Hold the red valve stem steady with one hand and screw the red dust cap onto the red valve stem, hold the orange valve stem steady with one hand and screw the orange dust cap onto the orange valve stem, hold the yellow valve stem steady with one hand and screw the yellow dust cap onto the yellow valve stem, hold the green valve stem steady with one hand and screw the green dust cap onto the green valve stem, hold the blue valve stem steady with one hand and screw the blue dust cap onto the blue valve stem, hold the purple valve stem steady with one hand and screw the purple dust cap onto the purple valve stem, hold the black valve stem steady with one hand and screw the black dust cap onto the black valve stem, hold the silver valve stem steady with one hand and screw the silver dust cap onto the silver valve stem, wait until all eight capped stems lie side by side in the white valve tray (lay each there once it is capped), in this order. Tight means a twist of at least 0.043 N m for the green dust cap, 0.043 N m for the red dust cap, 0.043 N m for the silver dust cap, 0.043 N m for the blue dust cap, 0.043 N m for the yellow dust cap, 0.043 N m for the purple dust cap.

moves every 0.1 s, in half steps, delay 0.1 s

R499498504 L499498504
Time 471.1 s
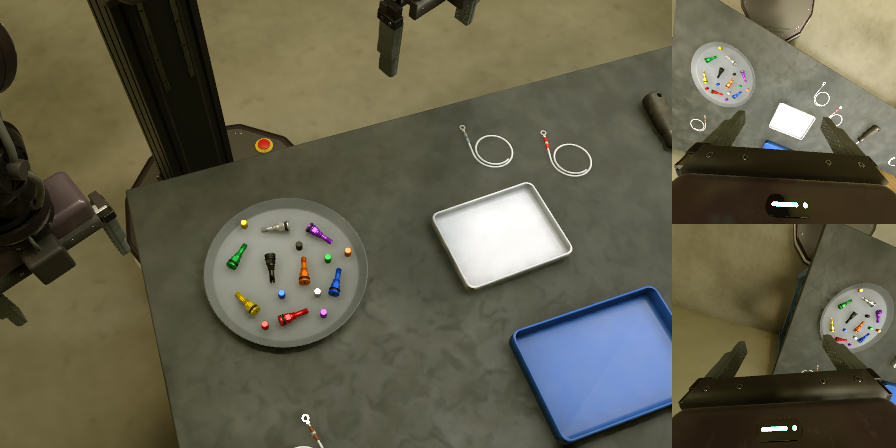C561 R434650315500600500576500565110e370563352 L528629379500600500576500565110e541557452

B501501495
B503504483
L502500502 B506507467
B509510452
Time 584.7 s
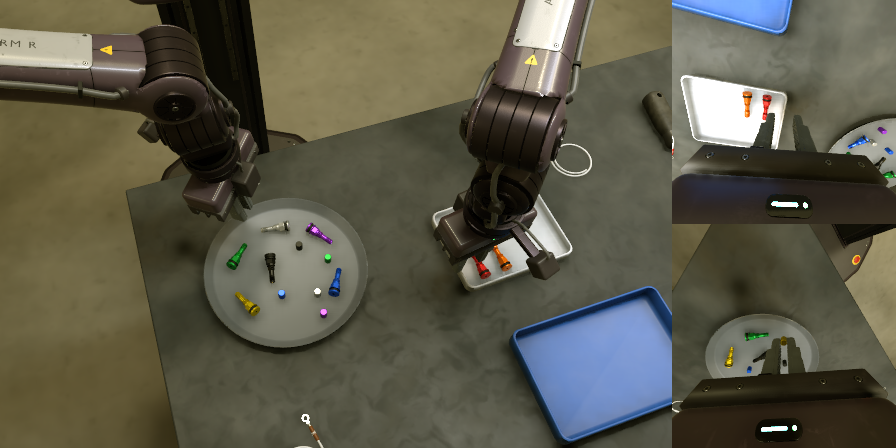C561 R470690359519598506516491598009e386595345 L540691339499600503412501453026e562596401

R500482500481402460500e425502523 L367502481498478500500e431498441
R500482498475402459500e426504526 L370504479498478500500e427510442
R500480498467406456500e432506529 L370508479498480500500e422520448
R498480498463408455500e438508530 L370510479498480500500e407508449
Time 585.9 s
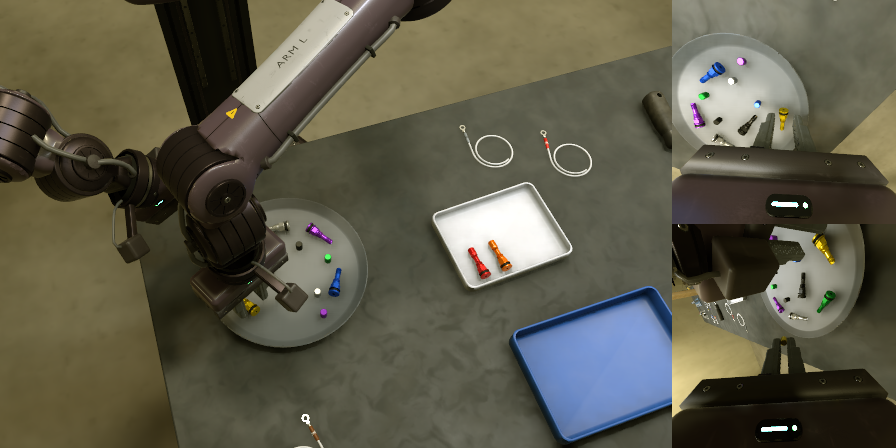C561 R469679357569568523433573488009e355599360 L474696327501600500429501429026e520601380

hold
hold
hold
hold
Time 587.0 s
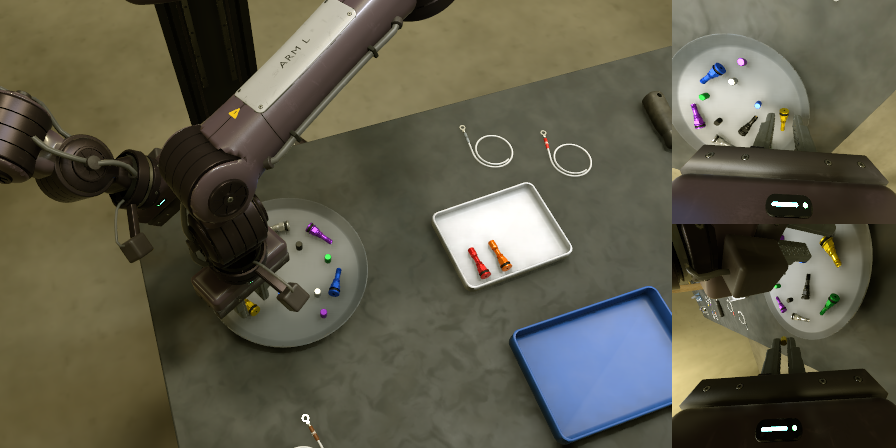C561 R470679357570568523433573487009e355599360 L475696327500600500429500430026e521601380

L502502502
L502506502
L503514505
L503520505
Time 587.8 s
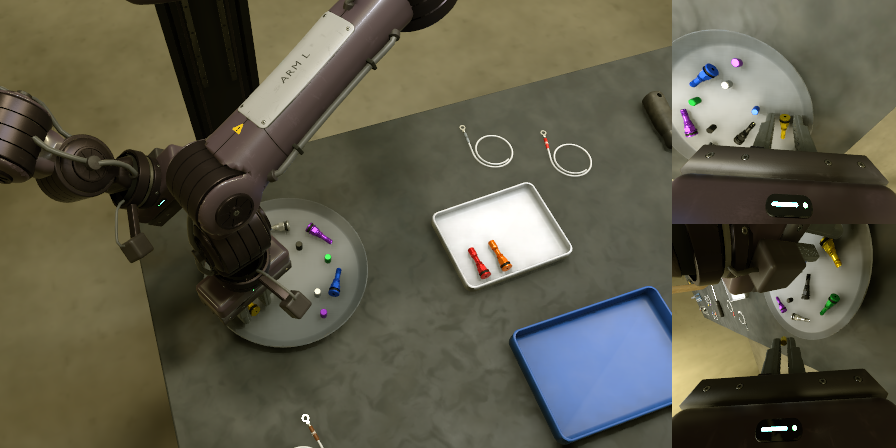C561 R470679357570568523433573487009e355599360 L475702328500600500429500430026e520605380

hold
L501500504
hold
hold
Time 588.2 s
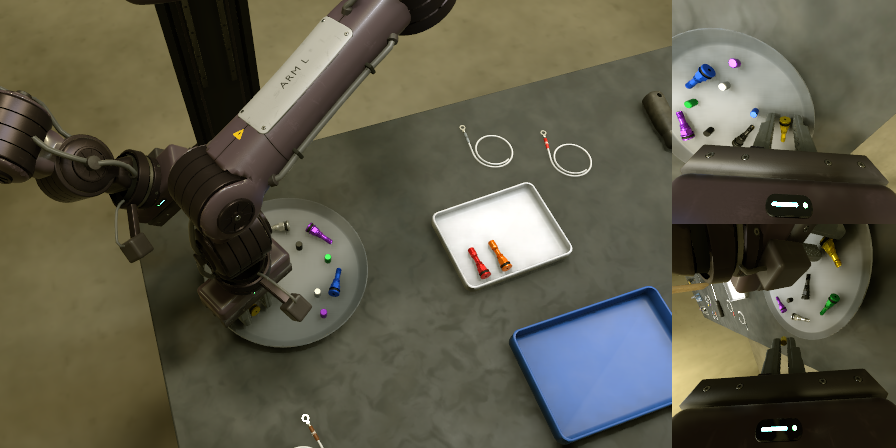C561 R470679357570568523433573487009e355599360 L475703328500600500429501430020e520605380

hold
R501500504498498500500 L500496502
R501500504492492499500 L500488502
R502498502483482495500 L502476502
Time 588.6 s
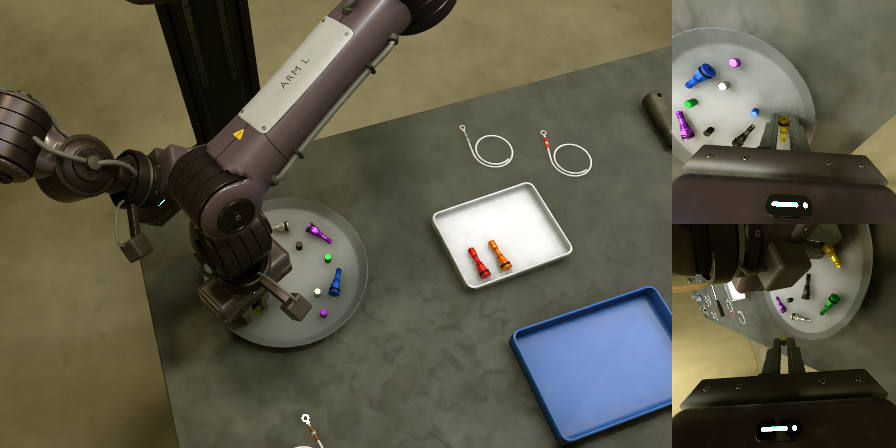C561 R470679358570568523434573485009e355599360 L475703327500600500429501430015e520604380

R504498501466466488500 L505462505498498502500
R509498497450452483500e507502493 L507454507497492506500
R517496495436440481500 L513464517497478518500
R524496492429432477500 L524478525497462530500e607506529
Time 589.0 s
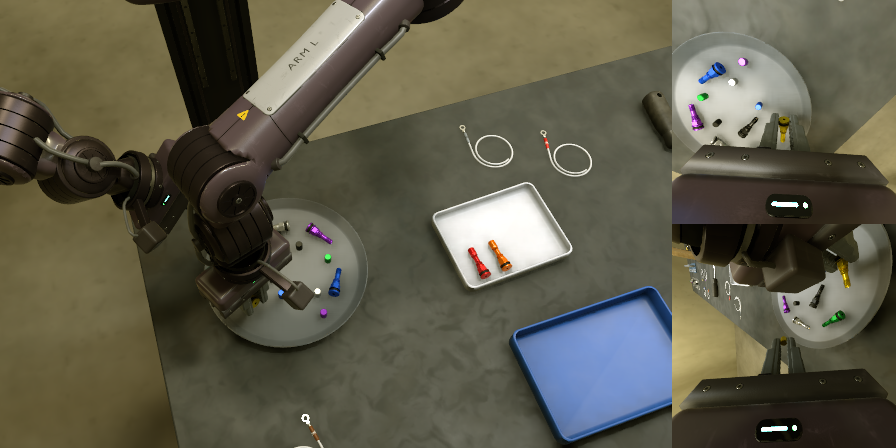C561 R471679357570568523452568445009e357598359 L476695328497600498433497426015e529601381

R530496489427430477500 L535488535498446544500e639524553
R533496488431432478500 L539492543500436557500e656548584
R533494488429430477500e532498479 L544492550507430566500e652566614
R533494488427428477500e534498480 L547490553516428572500e631574641
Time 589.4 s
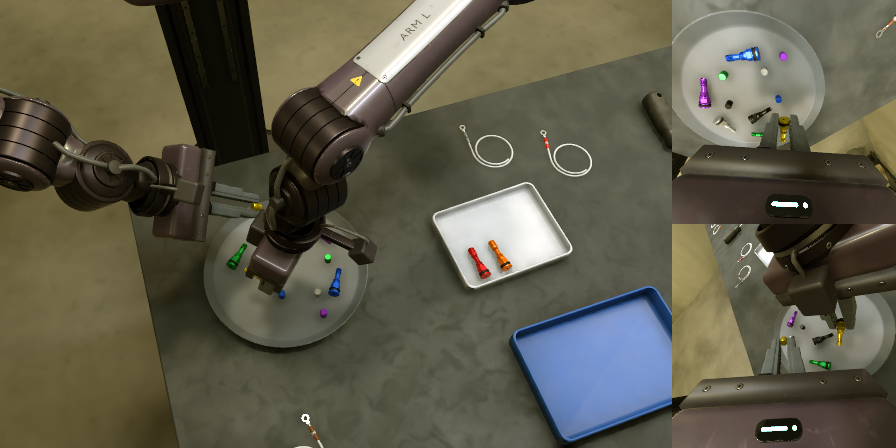C561 R478679354569568523504529404009e364596354 L483692336464593489475479405015e562610400

R531496487425428475500e540486479 L551488554520436569500e600562644
R533496486425426475500 L553490554522450561500e570540632
R531498487429430477500 L550492549517468544500
R529498487435438478500 L543496542512482526500
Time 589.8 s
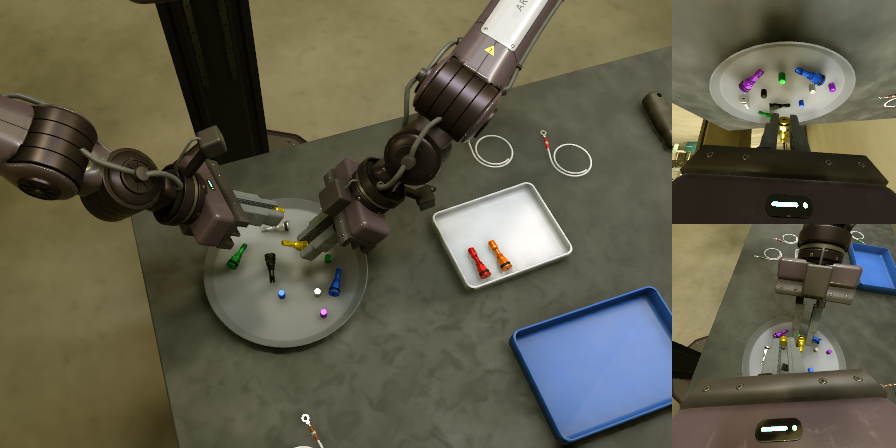C561 R485678351569568524556470422009e373592350 L495690348432569477526494404015e579619429

R524500490450452483500 L529498530506492513500
R519504495468468488500 L515498517
R512506500481482495500 L506498509
R506504503
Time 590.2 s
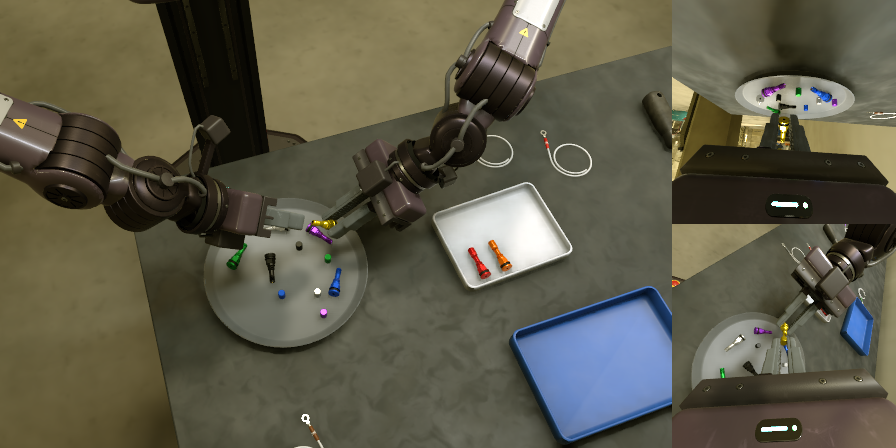C561 R491679349569568524570443458009e379591348 L501690353427564475532500405015e581619436

R504502503
hold
hold
hold
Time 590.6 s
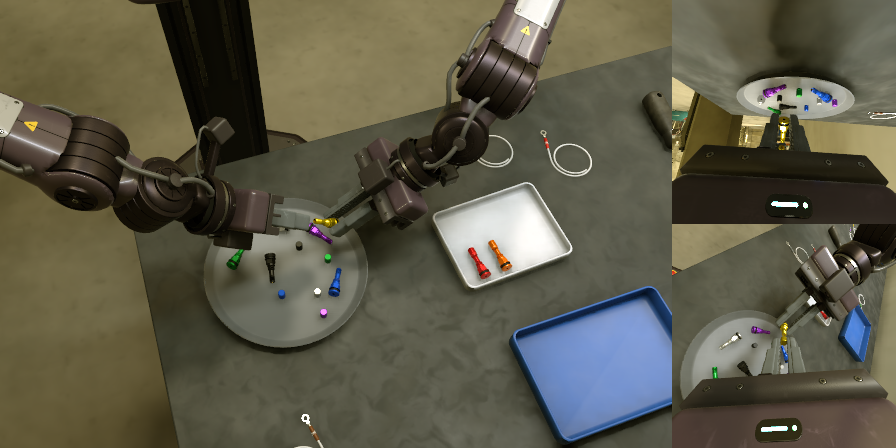C561 R492679349569568523571442460009e380591348 L501690353427564476532500405015e581619436

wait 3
R496500501 L496500501
hold
L496498501
R498498502
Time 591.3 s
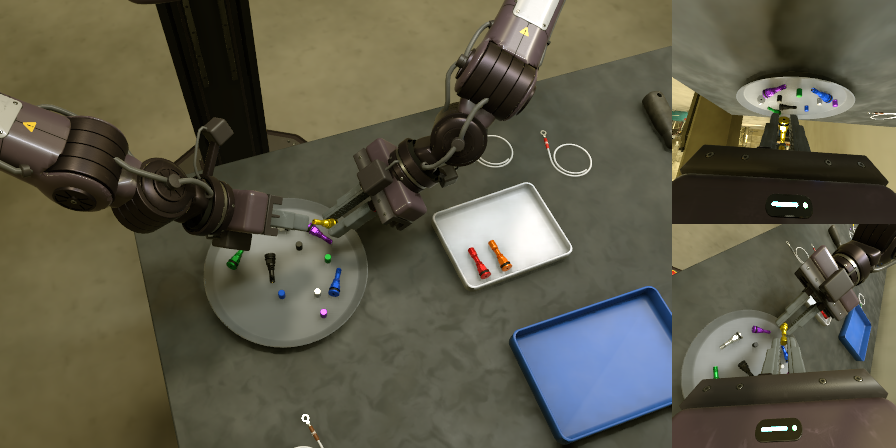C561 R491679349569568523571442460009e379591348 L501690353427564476532500405015e581619436

hold
hold
R502502502500498500500
R504504503502498500500
R507506505504498501500
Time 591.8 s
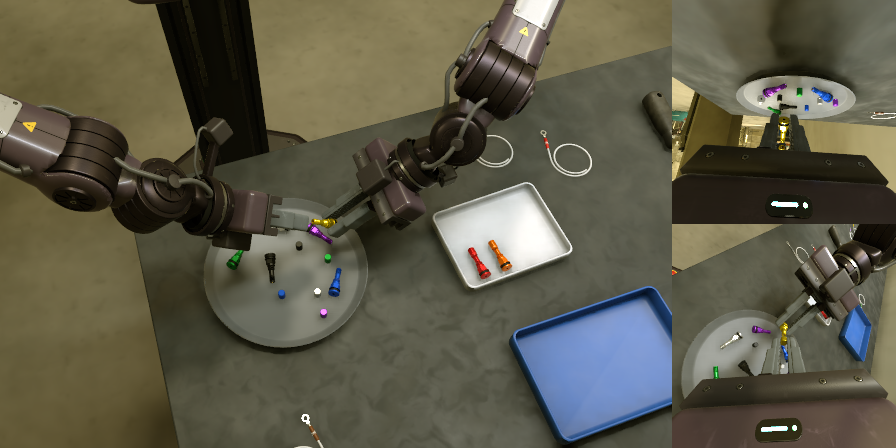C561 R492680349569568524571442460009e380591348 L501690353427564476532500405015e581619436

R509508506
R507508505
R503504505
R503504505
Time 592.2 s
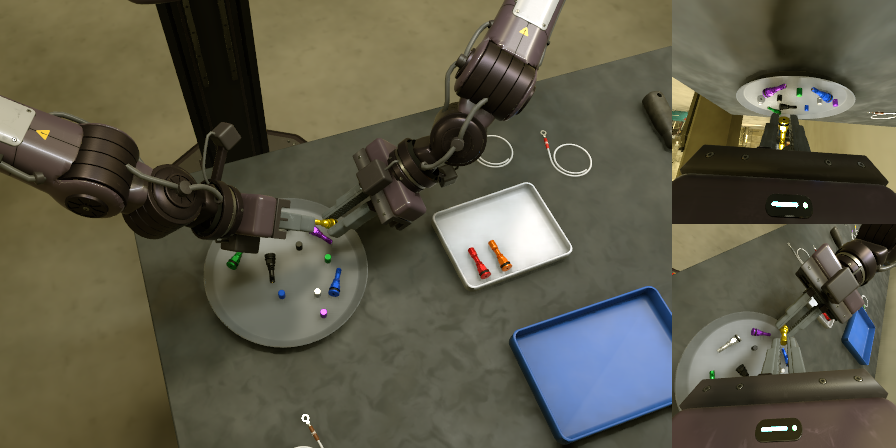C561 R494682350568568525572443460009e383592347 L501690353427564476532500405015e581619436

R504504503
R504504503
R504502503
R501502504
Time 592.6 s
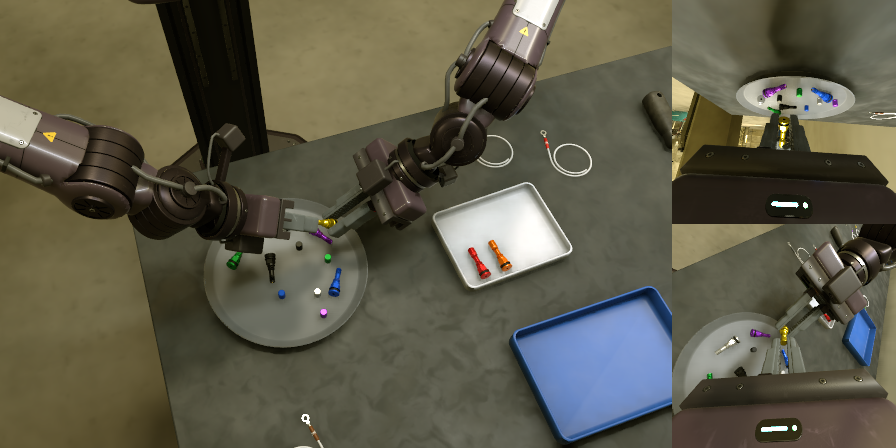C561 R495683350569568525572443460009e384593346 L501690353427564476532500405015e581619436

R499500504502502500500
R499502504529528509500
R497502506561560521500
R497502506576576528500e490526500
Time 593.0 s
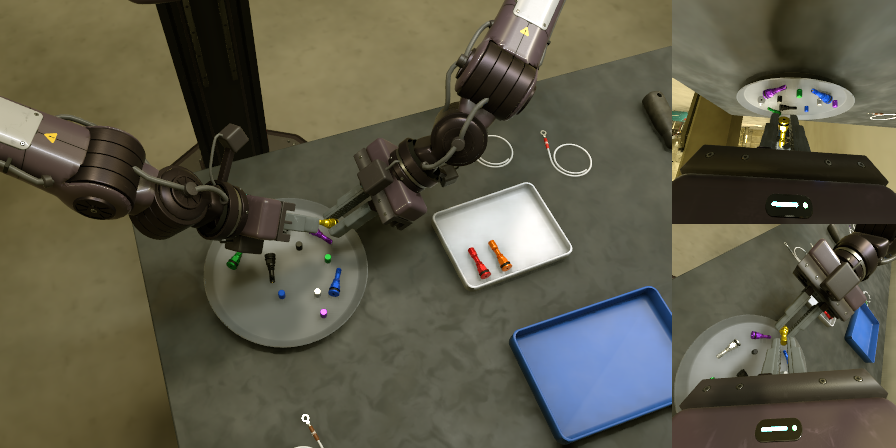C561 R495683350569568526567455441009e382596346 L501690353428565476532500405015e581619436

R497502508580578528500
R499502508580578528500
R499500508580578530500
R499498508580580530500 L496496499
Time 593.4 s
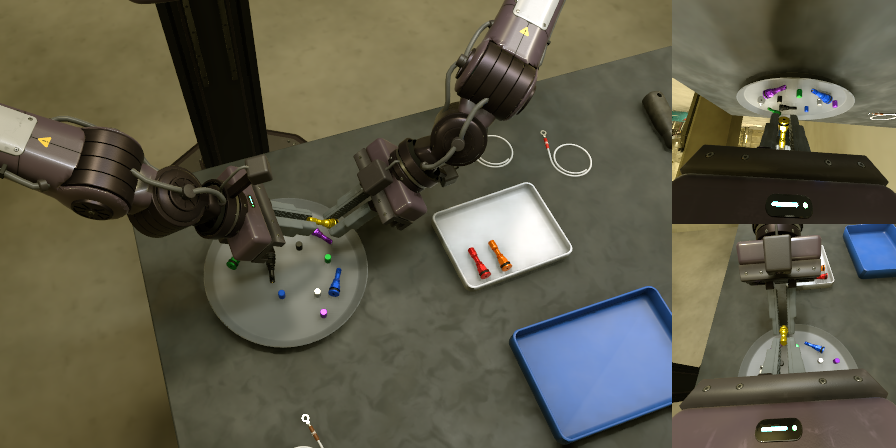C561 R494683351569568526520516403009e378602347 L501690353428565476532500405015e581619436

R501498508580580528500
R501498508580578528500
R501498508580578528500e498522502
R503498507580578530500
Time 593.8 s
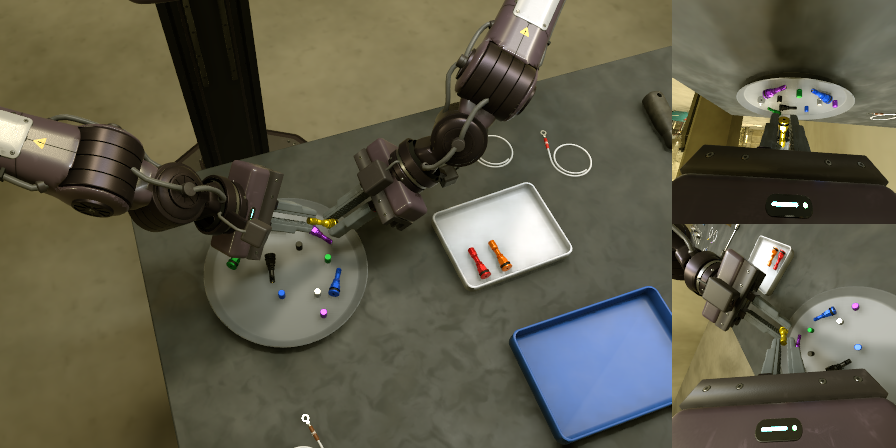C561 R494682352569568525458566438009e376609348 L501690353427564476532500405015e581619436

R503496507580578530500
R503496505580578528500
R504496503580578528500
R504498503580578528500
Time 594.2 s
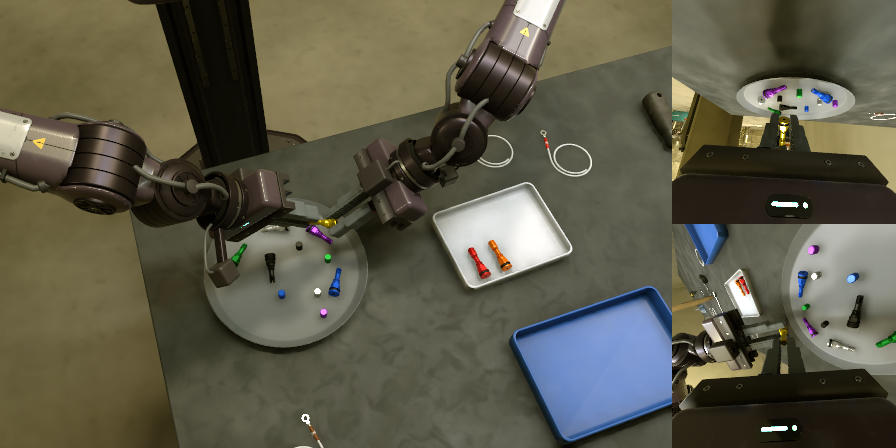C561 R495682352569568525428567518009e375615349 L501690353427564476532500405015e581619436

R504498501580578528500e504522503
R504498501580578528500
R504500501580578528500
R502500500580578528500
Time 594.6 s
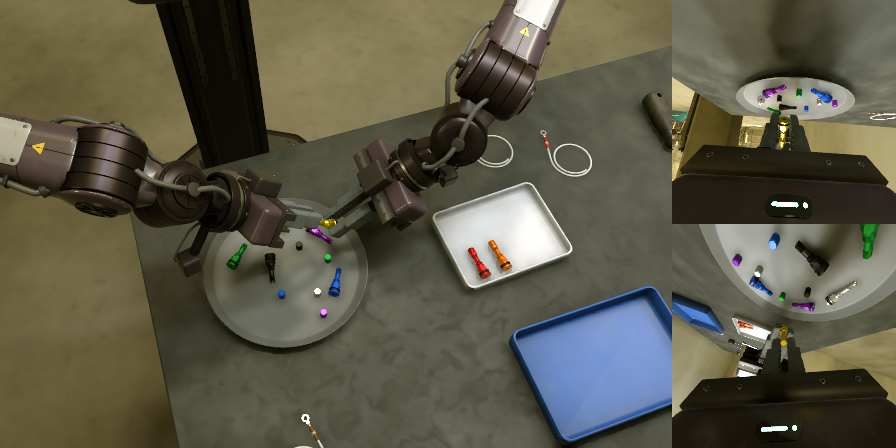C561 R496681352569568525451518586009e375620350 L501690353427564476532500405015e581619436

R502500498580578528500
R502502498580578528500e508522503
R500502500580578528500
R498504500580578528500
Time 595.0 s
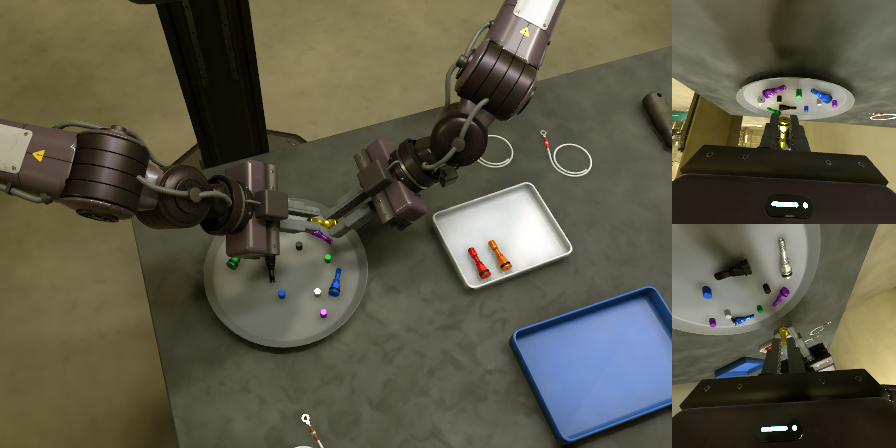C561 R496681350569568525512455589009e376625351 L501690353427564476532500405015e581619436

R498504500580578528500
R498504502580578528500
R498504502578576528500e505522507
R499504504552550517500
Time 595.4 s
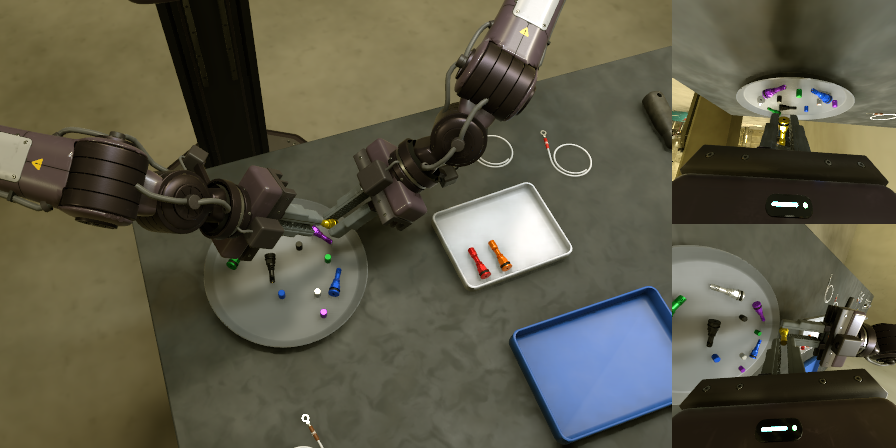C561 R495682350569568525563427526009e376631353 L501690353427565476532500405015e581619436

R499502504519518507500
hold
R502500502500500500500
R502500502500500500515
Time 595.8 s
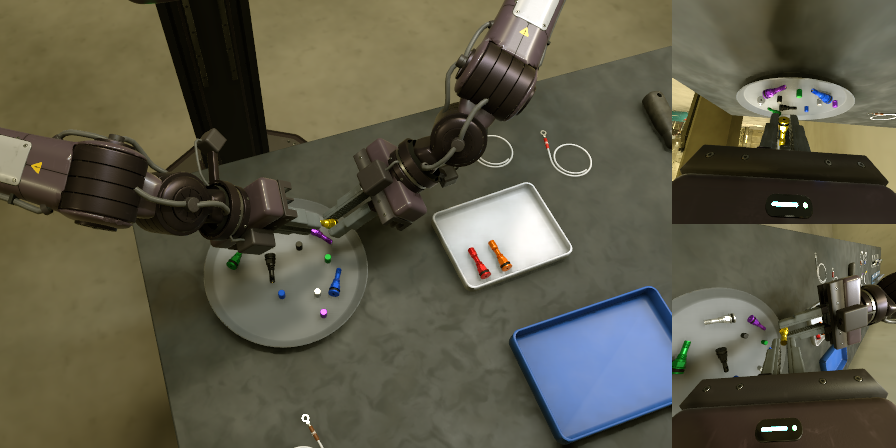C561 R495682350568568526570429503009e376632354 L501690353428565476532500405015e581619436

R499500504500500500508
hold
hold
hold
hold
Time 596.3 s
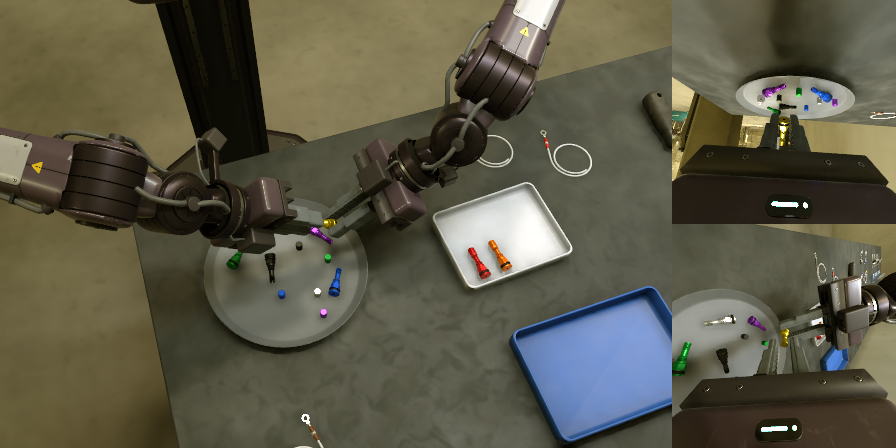C561 R495683350568568526570429503017e376632354 L501690353427564476532500405015e581619436

R500498500496496497500
R500496502472472489500
R500496502439442477500
R499496504424426472500
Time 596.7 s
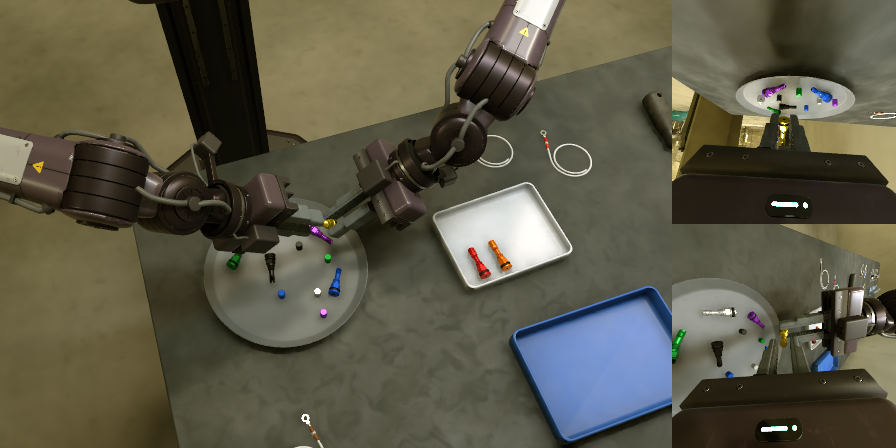C561 R496682350569568525559427535017e376630353 L501690353427564476532500405015e581619436

R501494506420420472500e502470488
R499496506422420472500
R497498506420422472500
R497498506420422470500
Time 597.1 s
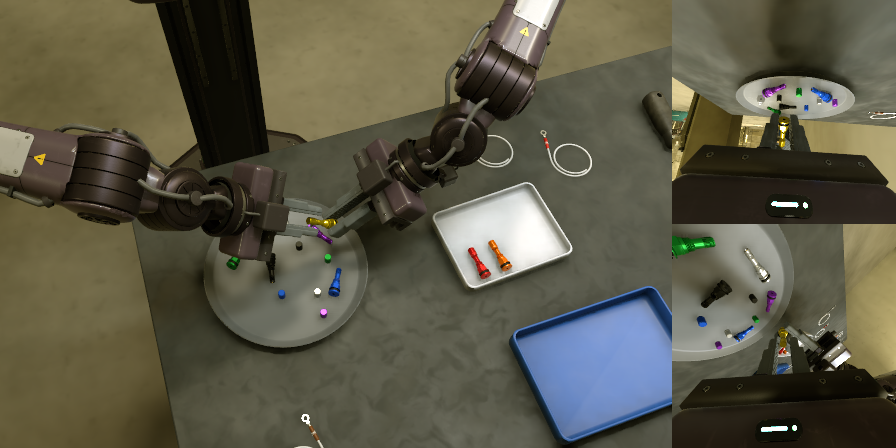C561 R496682351569568526504462592017e376624351 L501690353427564476532500405015e581619436

R497498504422422470500
R495498503420422472500e504470491
R495500503420422472500
R495500503420420470500
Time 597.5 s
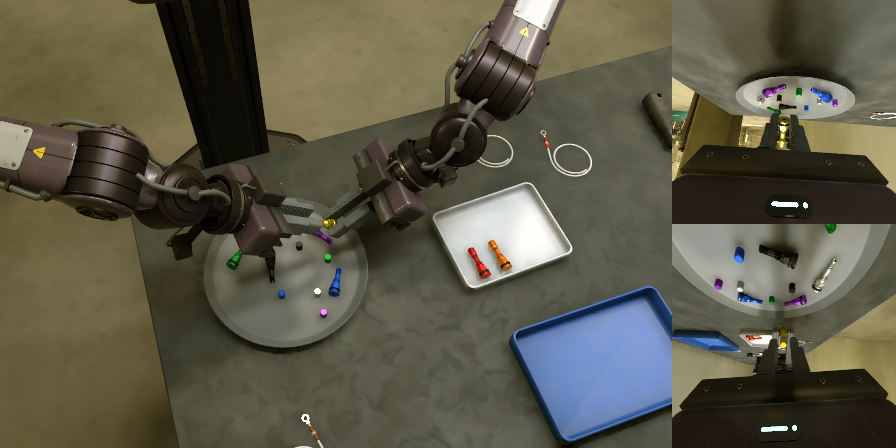C561 R495682351569568526446524580017e375619350 L501690353427564476532500405015e581619436

R497500504420420470500
R498498502420422472500
R498498502420422472500e510470492
R498500500420422470500
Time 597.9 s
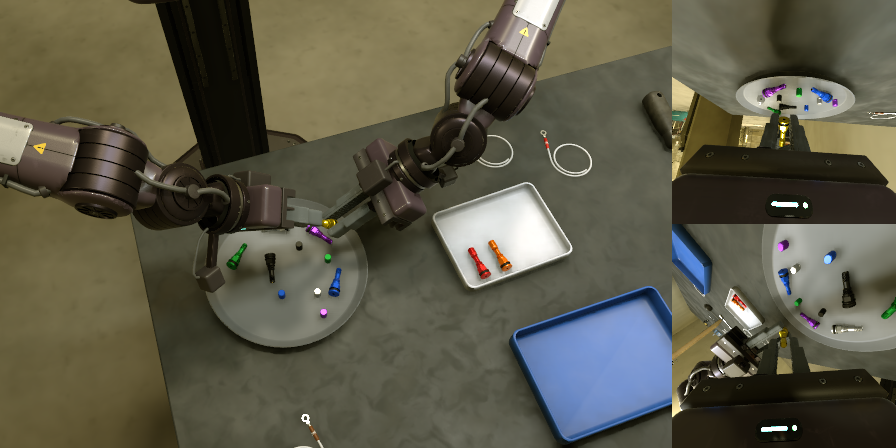C561 R495682352568568526428569508017e376613349 L501690353427564476532500405015e581619436

R498500500422422470500
R498498500420422472500
R498498500420422470500e512472492
R498498502420422470500
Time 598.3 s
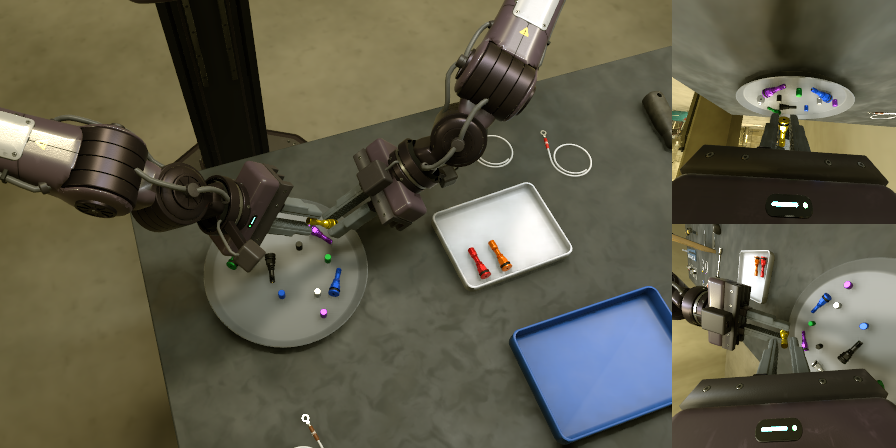C561 R495682351569568526465562430017e377607348 L501690353427564476532500405015e581619436

R498498502420422472500
R498498502420422472500
R500498502422420472500e519472495
R500498502422420472500
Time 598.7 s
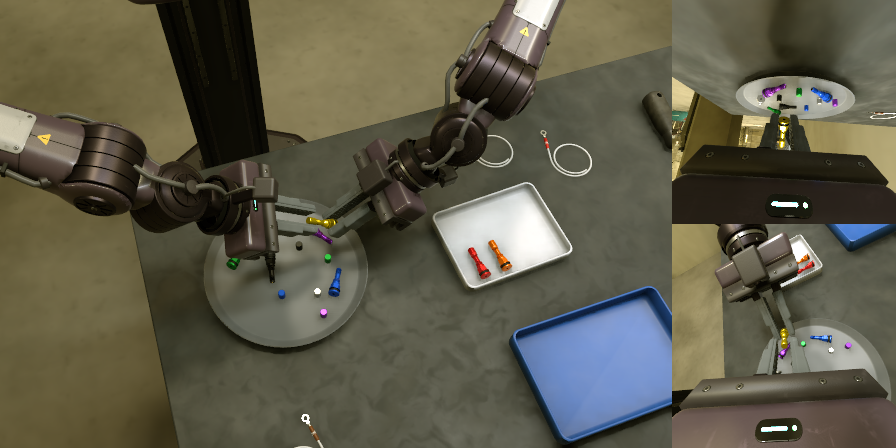C561 R495682351568568526528508404017e380601347 L501690353427564476532500405015e581619436

R498498502422424470483
R498498502447448480500e511480498
R498500502481480493500
R498500502
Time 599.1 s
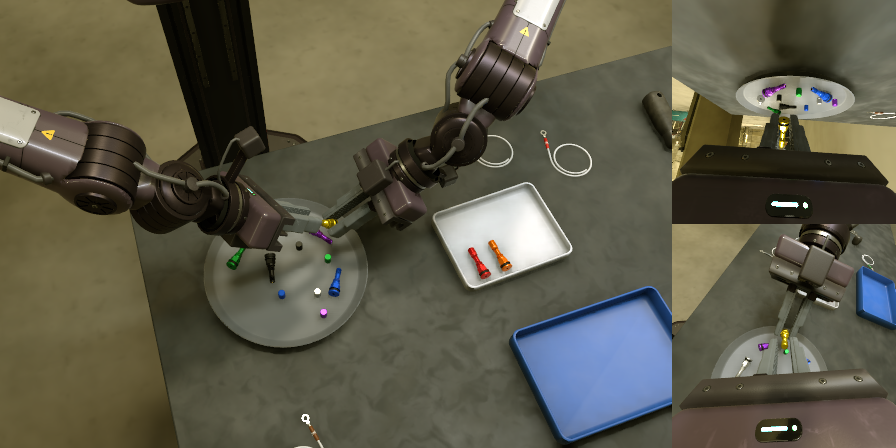C561 R495682351569568526560468427010e381597347 L501690353427564476532500405015e581619436

hold
hold
R498498502502504500500
R498498502527528511500
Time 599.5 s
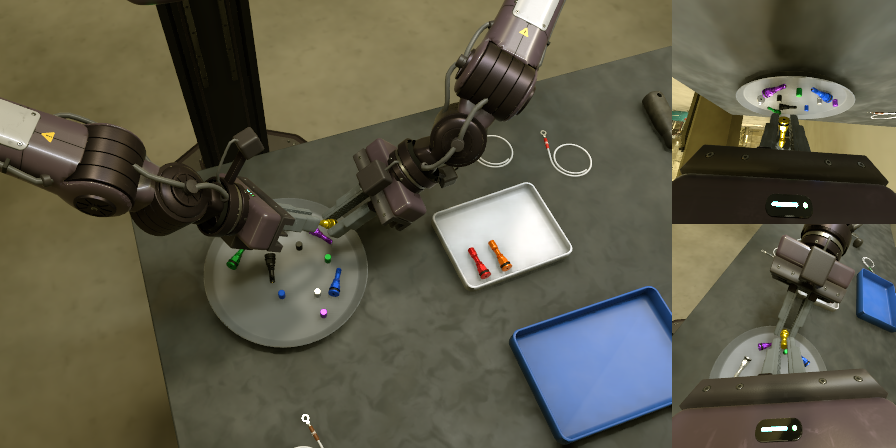C561 R495682351569568526559468426009e381597347 L501690353427564476532500405015e581619436

R498498502561558523500
R498500502576574528500e492528501
R498500502578580528500
R497500504578580530500
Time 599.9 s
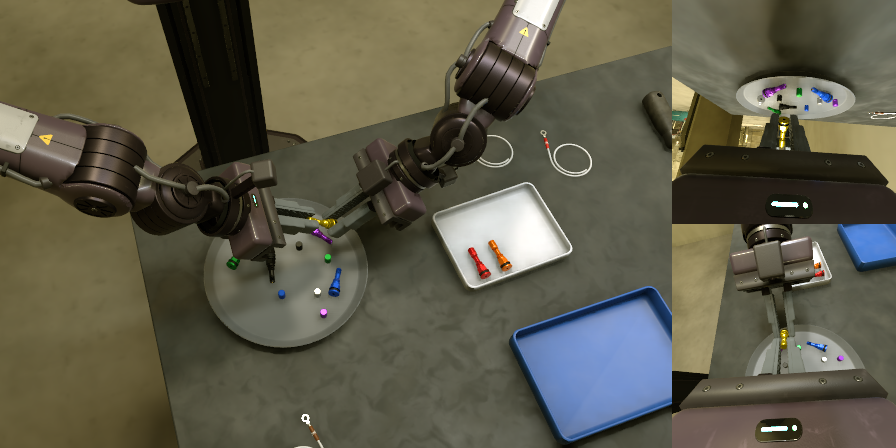C561 R495682351569568525513523404009e379603347 L501690353427564476531500405015e581619436

R497498504580578530500
R500498502580578528500e498522502
R500500502580578528500
R497500504580578528500
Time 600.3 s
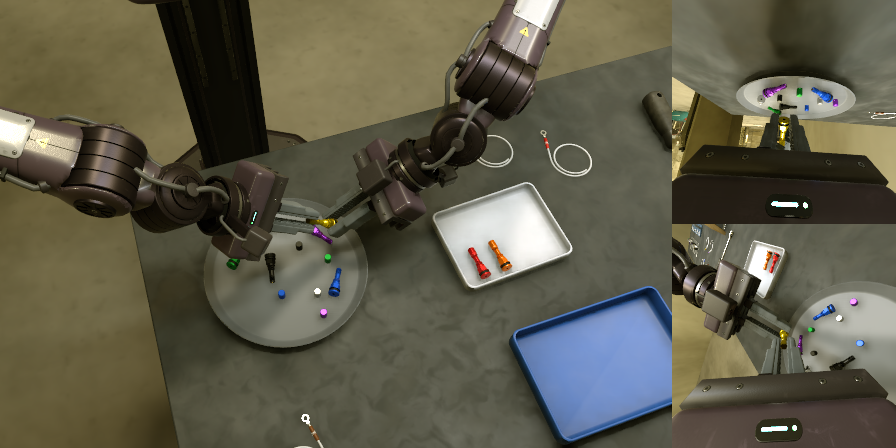C561 R495682351569568526452569446009e377608348 L501690353427564476531500405015e581619436

R497500504578578530500
R497498504580578530500
R500498502580578528500
R500498502580578528500e502522502
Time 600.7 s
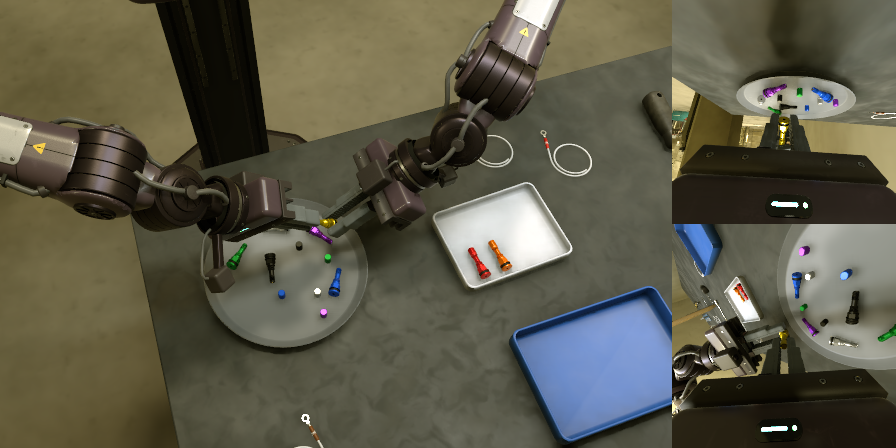C561 R495682351569568525428563529009e375615349 L501690353427564476531500405015e581619436

R497498504580578528500
R497498504580578530500
R499498504580578530500
R500498502580578528500
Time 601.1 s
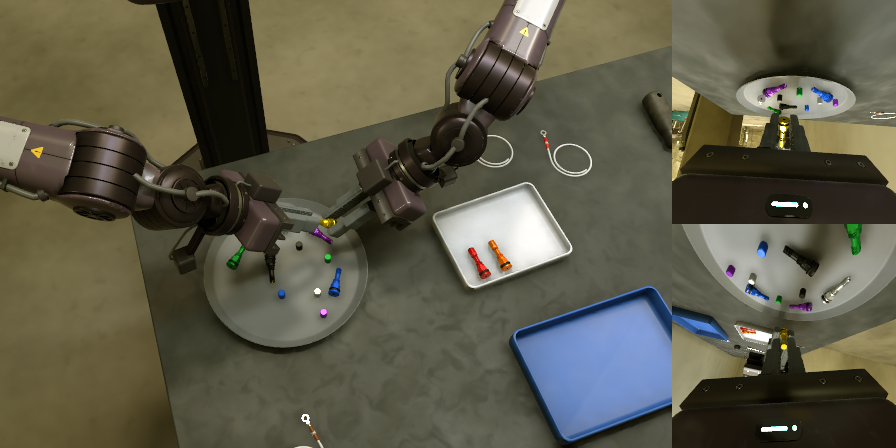C561 R495682351569568525458509590009e375621350 L501690353427564476531500405015e581619436

R500500502580578528500e503520505
R499500504580578528500
R497498504580578528500
R497498504580578528500
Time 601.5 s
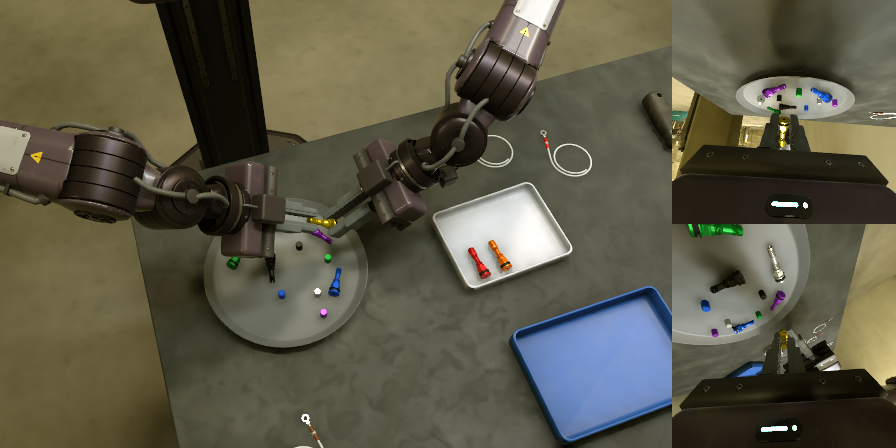C561 R495682351569568525520449584009e375626352 L501690353427564476531500405015e581619436

R500498502580578528500
R500498502580578528500e508518503
R500498502578576528515
R498500502552550517508
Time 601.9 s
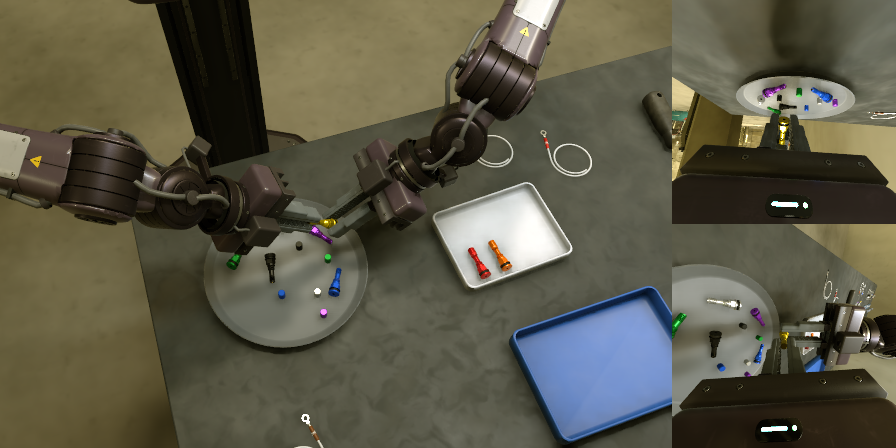C561 R495682351569568525567427515009e375631354 L501690353427564476532500405015e581619436

R498500502519518505500
hold
hold
hold
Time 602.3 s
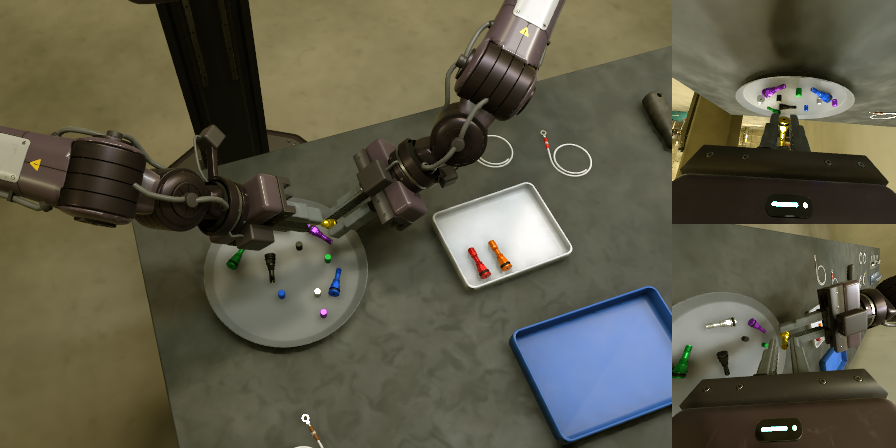C561 R495682351569568526569428504017e375632354 L501690353427564476532500405015e581619436

R500498502498498500500
R500498502471472491500
R498498502439440477500
R498498502424426472500
R498498502422422472500e500472490
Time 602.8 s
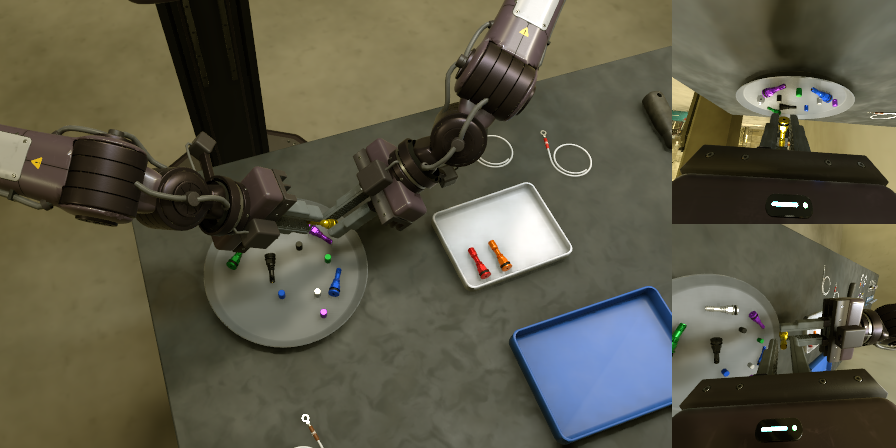C561 R495682351569568526554429545017e375629353 L501690353427564476532500405015e581619436

R498498502420422470500
R498500500420422470500
R498500502420422472500
R500498502420420472500e506472489
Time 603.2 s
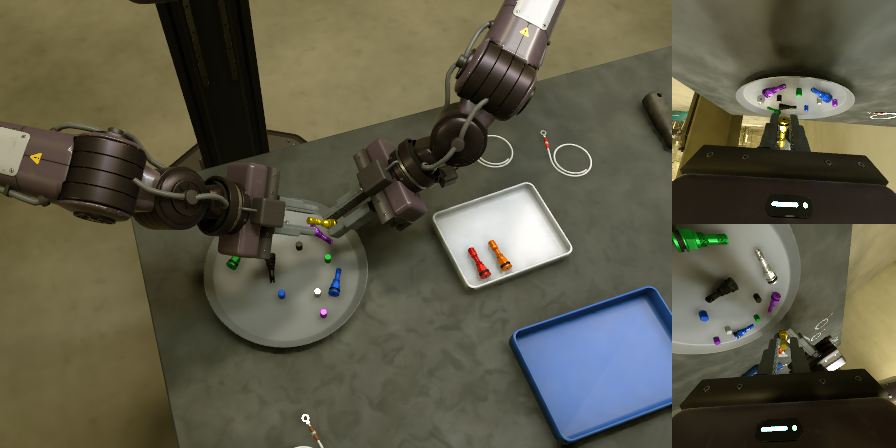C561 R495682351569568525496469595017e375624351 L501690353427564476532500405015e581619436

R500498502420420472500
R500498502420422470500
R497498504420422470500
R498498502420422472500e505472493
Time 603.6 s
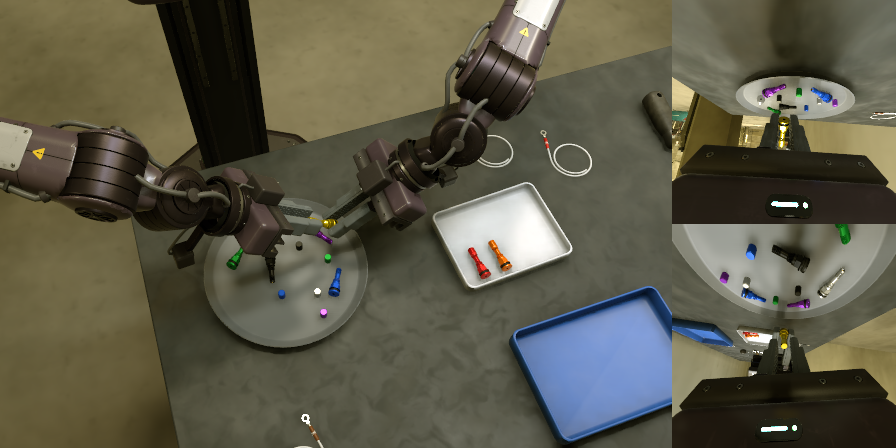C561 R495682351569568526441532574017e375618350 L501690353427564476532500405015e581619436

R498498502420422472500
R498498502422422472500
R498500502422422472500
R500498500420420470500e509470494
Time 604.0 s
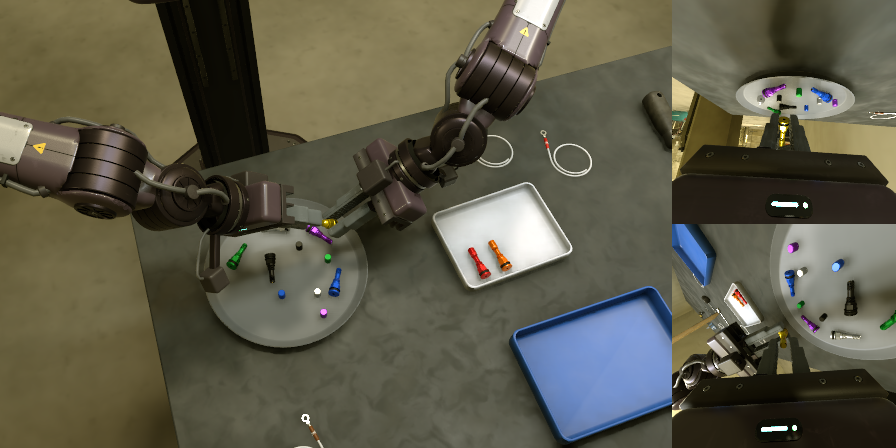C561 R495682351568568526430571498017e376612348 L501690353427564476532500405015e581619436

R500498502420420470500
R498498502420422470500
R498500502420422470500
R498498502420422472500e512470492
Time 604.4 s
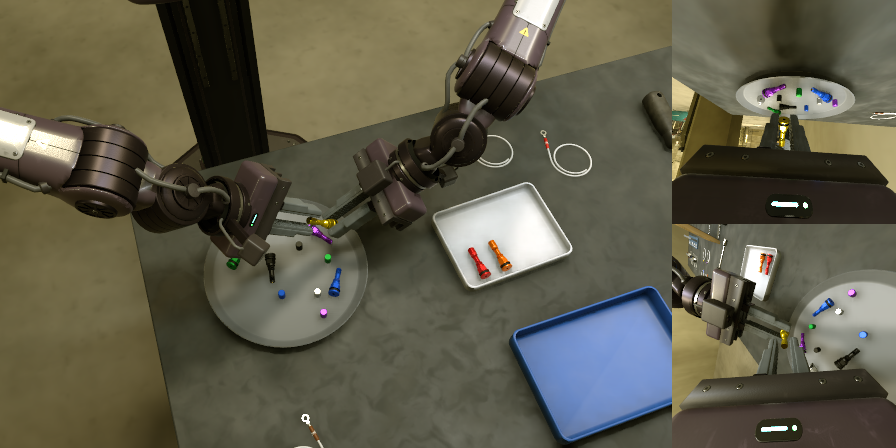C561 R495682351569568526472557423017e378606347 L501690353427564476532500405015e581619436

R498498502420422472500
R500498502420420470500
R500500502420420470500
R498500502424424472483e521466496
